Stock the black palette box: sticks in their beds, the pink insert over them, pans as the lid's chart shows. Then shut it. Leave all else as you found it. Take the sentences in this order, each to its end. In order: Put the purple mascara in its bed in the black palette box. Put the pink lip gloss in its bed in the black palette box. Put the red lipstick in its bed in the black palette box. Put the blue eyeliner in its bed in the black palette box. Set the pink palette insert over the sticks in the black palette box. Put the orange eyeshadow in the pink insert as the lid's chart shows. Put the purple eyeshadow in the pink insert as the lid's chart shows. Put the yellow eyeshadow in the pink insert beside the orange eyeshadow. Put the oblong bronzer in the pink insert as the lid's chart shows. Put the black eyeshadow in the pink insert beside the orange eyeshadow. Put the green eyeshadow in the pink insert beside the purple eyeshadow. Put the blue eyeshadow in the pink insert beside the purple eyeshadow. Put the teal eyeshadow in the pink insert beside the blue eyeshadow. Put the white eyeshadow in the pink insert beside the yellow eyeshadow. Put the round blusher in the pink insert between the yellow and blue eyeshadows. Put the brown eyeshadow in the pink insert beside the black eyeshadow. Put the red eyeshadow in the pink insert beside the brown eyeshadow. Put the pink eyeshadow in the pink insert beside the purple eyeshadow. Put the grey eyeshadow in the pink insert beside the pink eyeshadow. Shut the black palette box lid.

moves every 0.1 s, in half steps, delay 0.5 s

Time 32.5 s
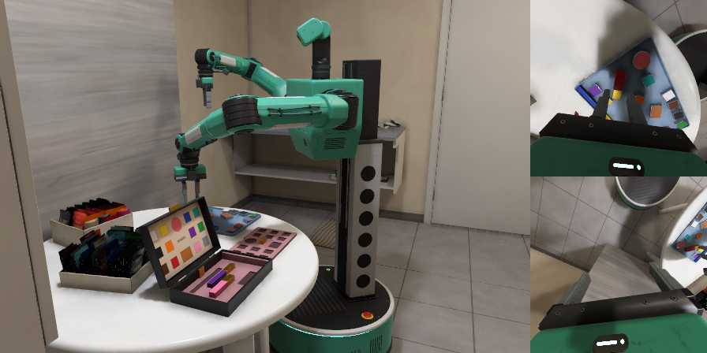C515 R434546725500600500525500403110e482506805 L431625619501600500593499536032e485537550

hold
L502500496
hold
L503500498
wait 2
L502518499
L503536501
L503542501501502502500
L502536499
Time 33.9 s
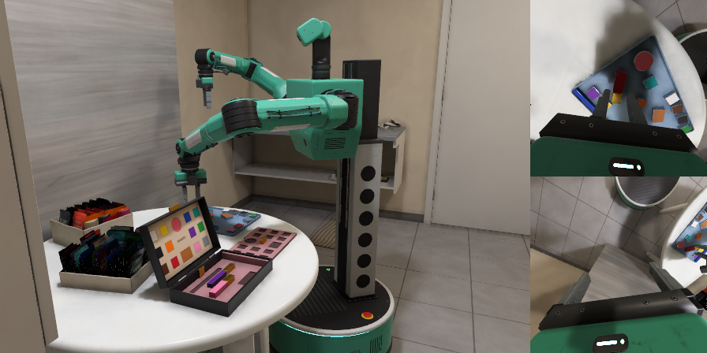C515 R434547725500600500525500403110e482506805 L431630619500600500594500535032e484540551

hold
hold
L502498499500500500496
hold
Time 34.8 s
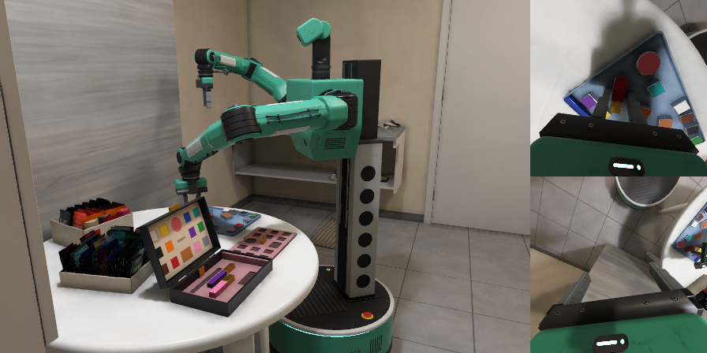C515 R434547725500600500525500403110e482506805 L431637619500600500594500535029e484545551

hold
L503498498500500500496
L503498498500500500505
hold
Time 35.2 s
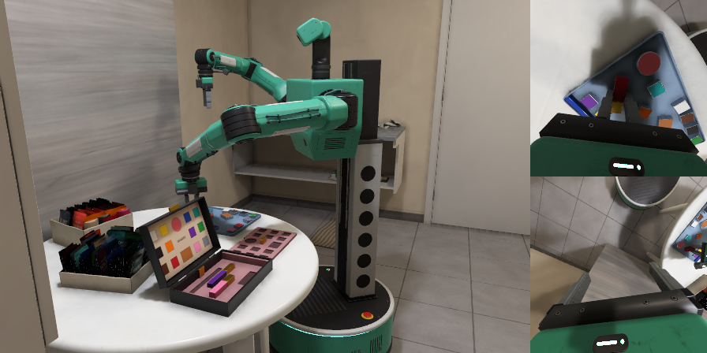C515 R434547725500600500525500403110e482506805 L431637619500600500594500535022e484545552

hold
L502490499
L502480499
L505470494e503480493
L513466487
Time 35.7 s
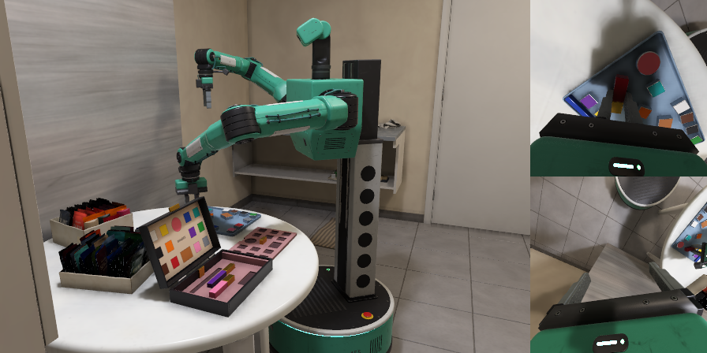C515 R434547725500600500525500403110e482506805 L432637619500600500594500535021e484545552

L528464466
L545464445
L556464426500504500500
L560464418500510500500
L563466416500516500500e577476428
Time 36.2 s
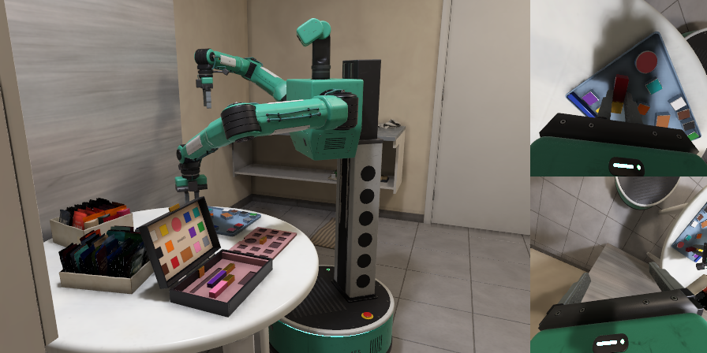C515 R434547725500600500525500403110e482506805 L432634618500600500594500535021e484542551

L564468413499518498500e580474436
L563472411499520498500
L562476409499522498500
L558478407499522498500
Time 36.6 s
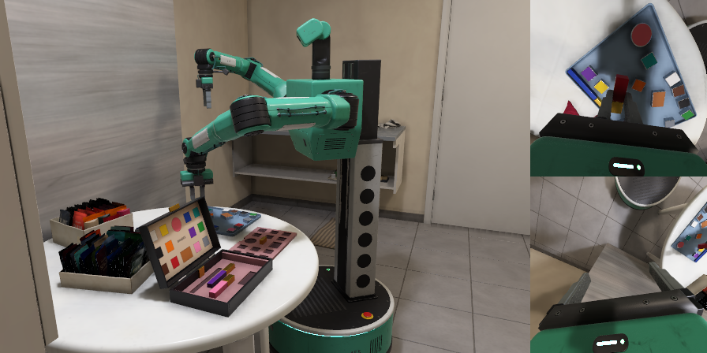C515 R434546725500600500525499403110e482506805 L440626608500600500594500534021e493537539

L557482406499520498500
L555486407500520500500e600500458
L554490405500522500500e600502466
L552494402499522498500e597510472
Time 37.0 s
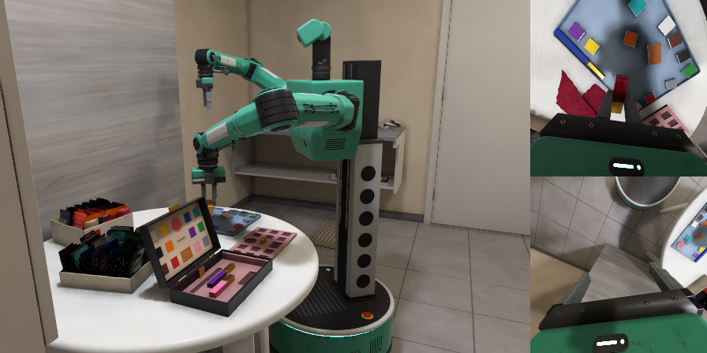C515 R434547725500600500525500403110e482506805 L454619589500600500598500521021e512532524

L546498401499520498500e592516478
L543504400500520500500
L542508399500522500500
L539512398497522499500
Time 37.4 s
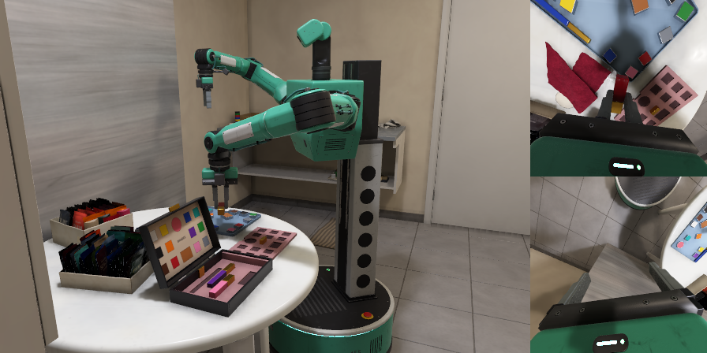C515 R434546725500600500525500403110e482506805 L466615569500600500600500505021e535532513

L537514398497522499500
L532518398500522500500
L528522396500522500500
L524526397498520501500
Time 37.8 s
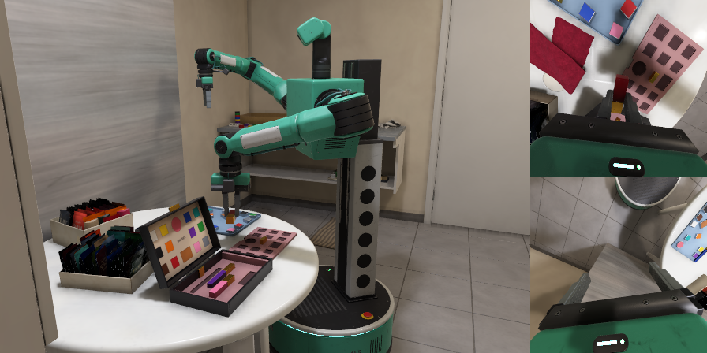C515 R434546725500600500525500403110e482505805 L476615547500600501599500489021e557535508

L520528402498516501500
L517528415497510499500
L511524432497506499500
L507516457
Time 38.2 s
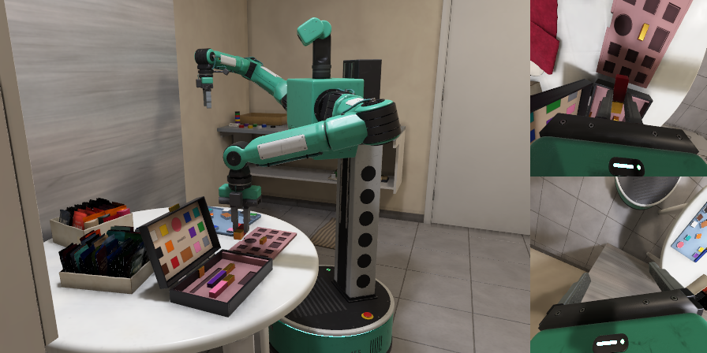C515 R434546725500600500525500403110e482505805 L484619525500600501596500472021e572539507

L501510477
L502508492
L502506499500500500500
hold
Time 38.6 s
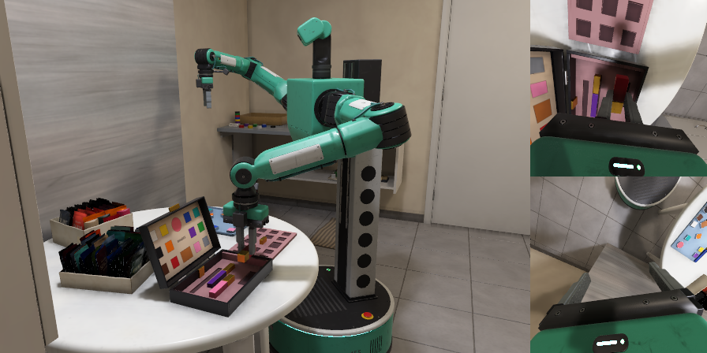C515 R434546725500600500525500403110e482505805 L489625504500600500592500461021e577541508

hold
hold
hold
hold
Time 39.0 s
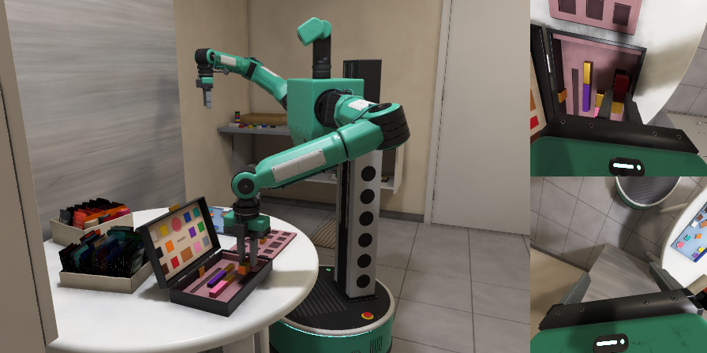C515 R434546725500600500525500403110e482505805 L489629497500600500592500460021e576541508

L499498506
hold
hold
hold
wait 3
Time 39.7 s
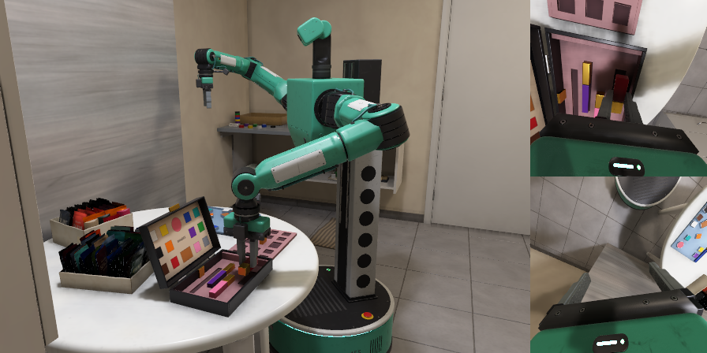C515 R434546725500600500525500403110e482505805 L489629497500600500592500460021e575541508

L502510499500502500500
L501522497
L500528500
L501524502
L501518502
L503516501
L501510502
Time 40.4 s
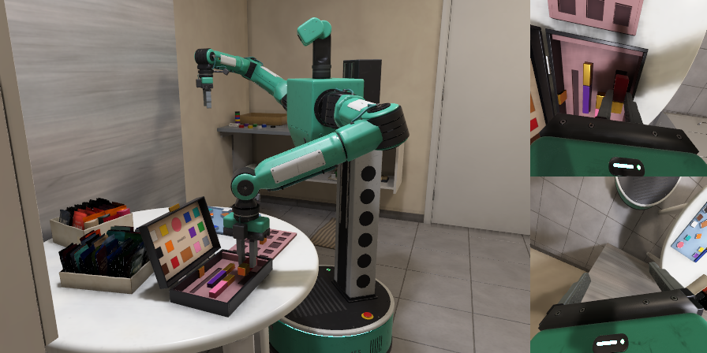C515 R434546725500600500525500403110e482505805 L489630497500600500592500460021e575541508

L503510501
hold
hold
hold
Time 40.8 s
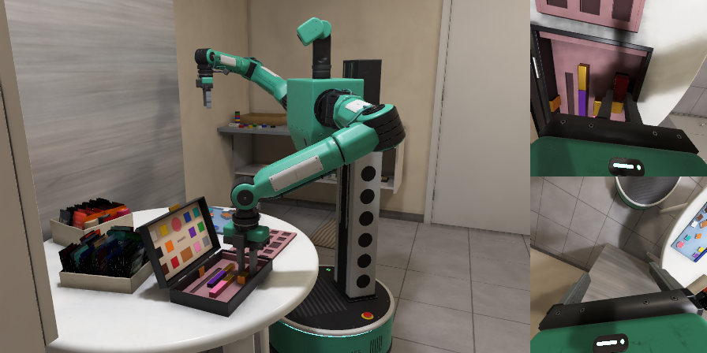C515 R434546725500600500525500403110e482505805 L489636497500600500591500459021e572542507

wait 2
L503504501
L503500501
hold
L502502499
L502506499
L503510501
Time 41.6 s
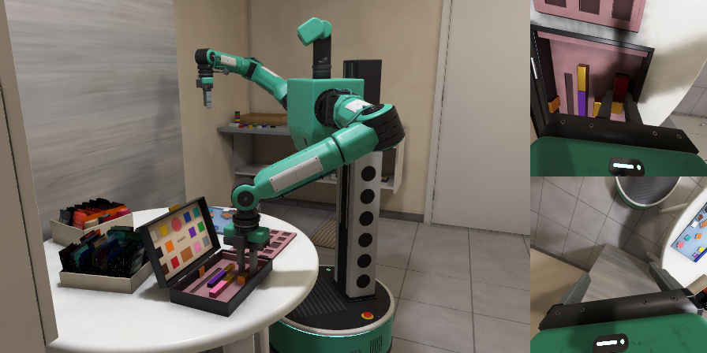C515 R434546725500600500525500403110e482505805 L489636497500600500591500459021e572542507

L503512501
hold
hold
hold
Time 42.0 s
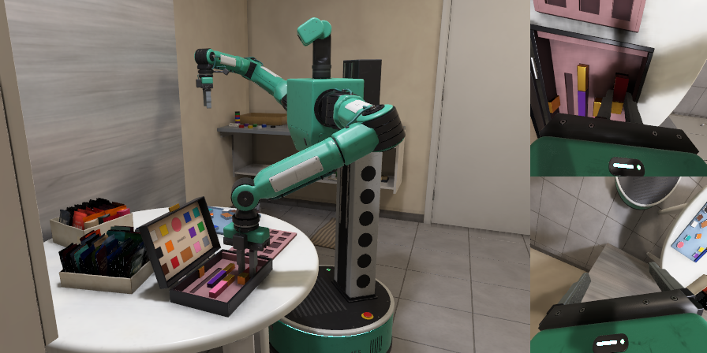C515 R434546725500600500525500403110e482505805 L489636497500600500591500459021e572542507

L503512501500502500500
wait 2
L503506501
L503500501
hold
L503502501
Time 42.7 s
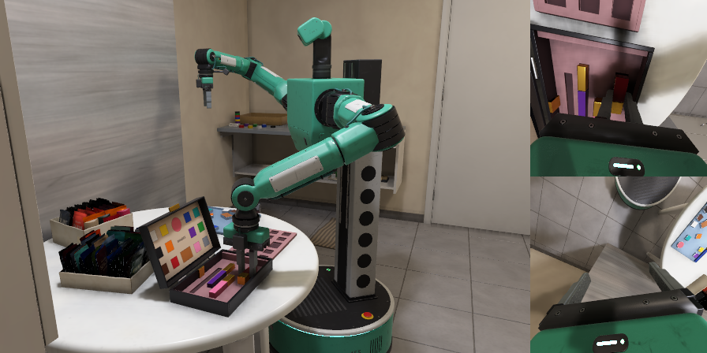C515 R434546725500600500525500403110e482505805 L489636497500600500591500459021e572542507

L503506501
L503510501
L503512501
hold
hold
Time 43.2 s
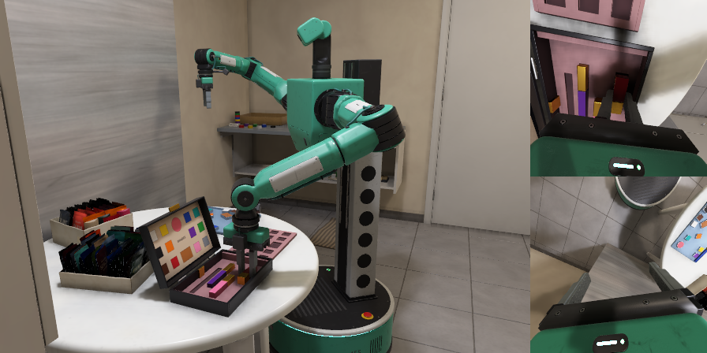C515 R434546725500600500525500403110e482505805 L489636497500600500591500458021e572542507

hold
hold
L503502501
L503492501
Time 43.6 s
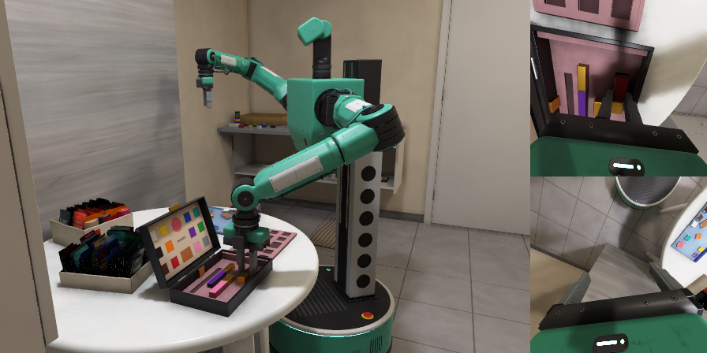C515 R434546725500600500525500403110e482505805 L489636497500600500591500458021e572542507

L504492502
L505494507500498500500
L505502507
L502508503
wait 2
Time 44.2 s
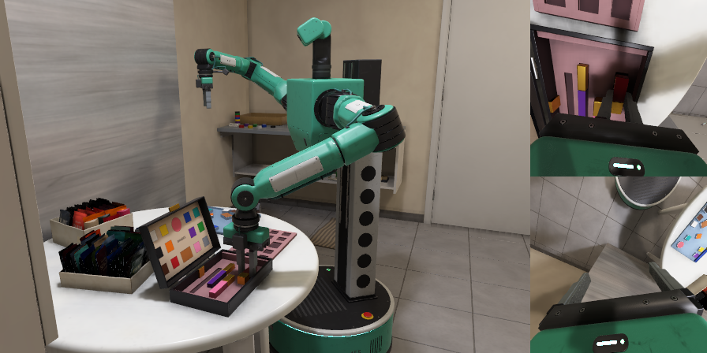C515 R434546725500600500525500403110e482505805 L489636497500600500591500458021e573542507

hold
hold
hold
L501502502500500500510
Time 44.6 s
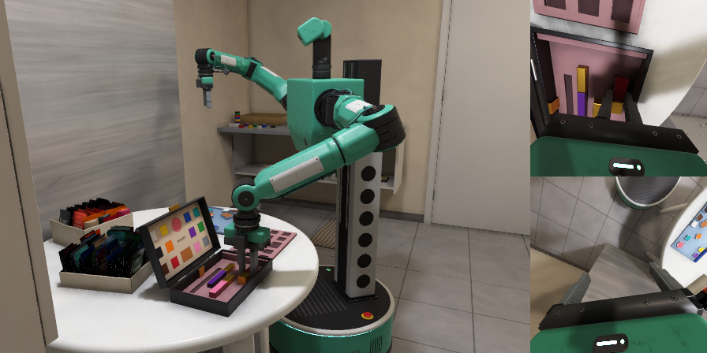C515 R434546725500600500525500403110e482505805 L489637497500600500591500459021e573542507

L501502502500500500505
hold
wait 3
L502490499
L501480502
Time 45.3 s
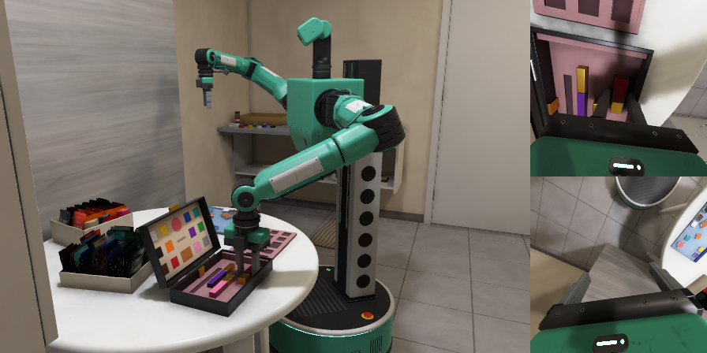C515 R434546725500600500525500403110e482505805 L489637497501600501591500459026e572543507

L500472510
L499468523
L494470548500492500500
L490472574500484500496
L486474589500476500500
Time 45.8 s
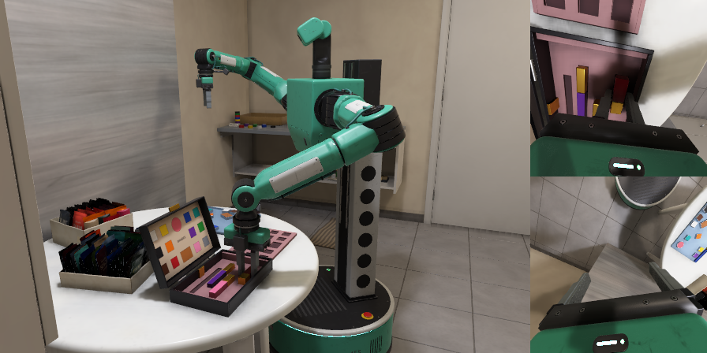C515 R434546725500600500525500403110e482505805 L489637497501600500591500459026e573543507

L483476592500468500496
Re501500497 L482480590500462500500e470490499
L481482586501462502497e463488499
L477482583501462502500
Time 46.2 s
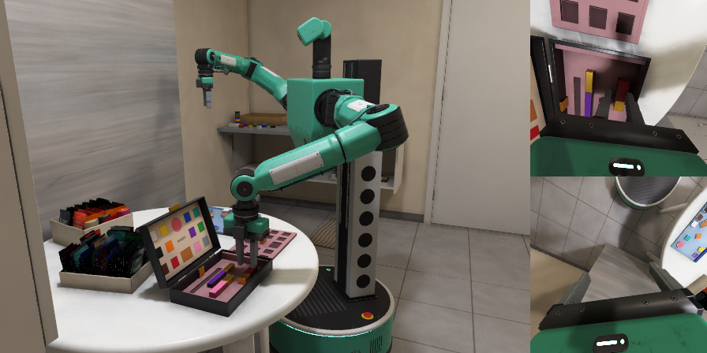C515 R434546725500600500525500403110e482505805 L488631503500600500592500461026e575542508

L475488585500462500500
L473492584500462500500
L469492582503462501500
L463492581503460501500e426488509
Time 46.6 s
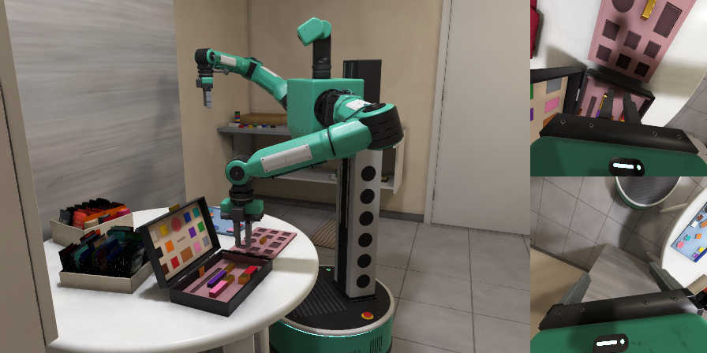C515 R434547725500600500525500403110e482505805 L485626522500600500599499483018e571541507

L459496579500460500500e419488512
L455496576500462500500e416494516
L454498575501462502500e415494521
L452502572501462502500e412494526
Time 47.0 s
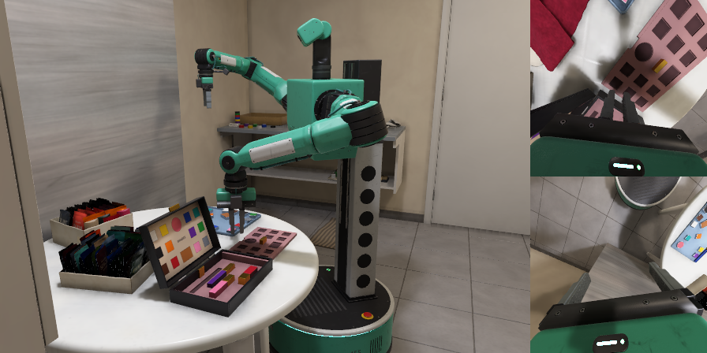C515 R434546725500600500525500403110e482505805 L479623540500600499599500511015e561539507

Re494502499 L447504568500462500500
L444504567500462500500e413502535
L442506564501462502500e416504540
L438502562501462502500e420502542
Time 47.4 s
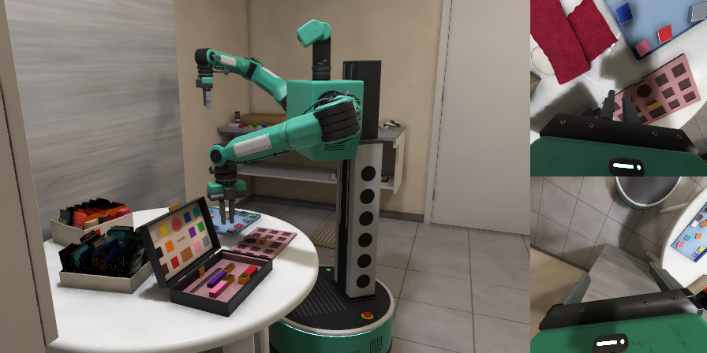C515 R434546725500600500525500403110e482505805 L470622557500600500592500539015e544538510

L440506561501462502500e424508545
L434506560501462502500e421508554
Re498500497 L430504557500466500500e425510556
L434502552500474500500e434514552
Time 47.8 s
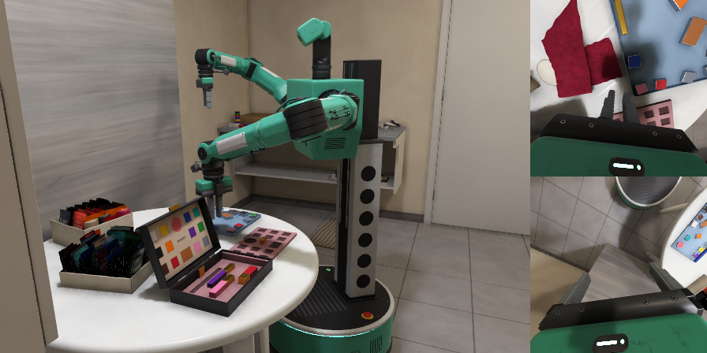C515 R434547725500600500525500403110e482506805 L458624572501600500577499564015e525537516

L444500546499484503500e445508550
L463506530499492503500
L476500519
L484494508
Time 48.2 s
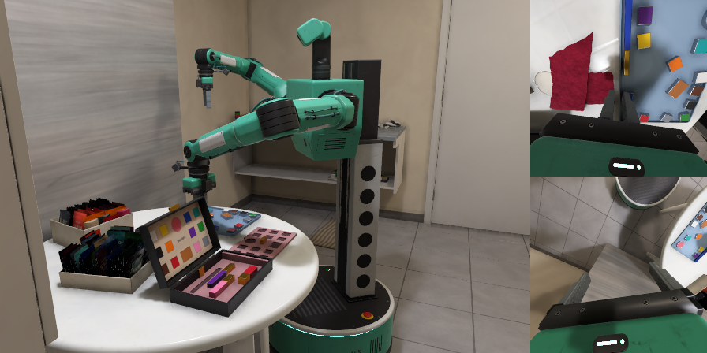C515 R434547725500600500525500403110e482507805 L444625585500600500555500583015e508538526

L495500503
L498500501
hold
hold
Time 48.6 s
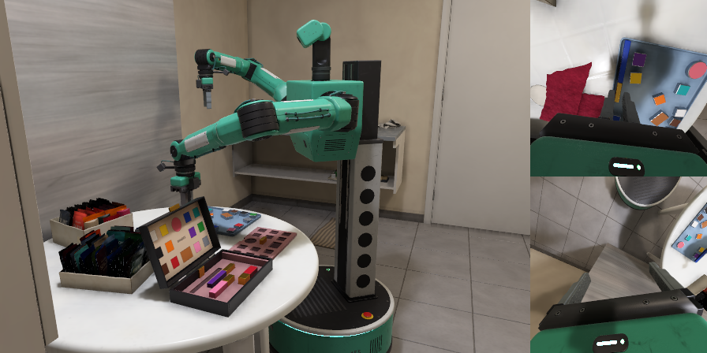C515 R434547726500600500525500403110e482507805 L431627595501600500543500590015e496540536

hold
hold
hold
L505498497
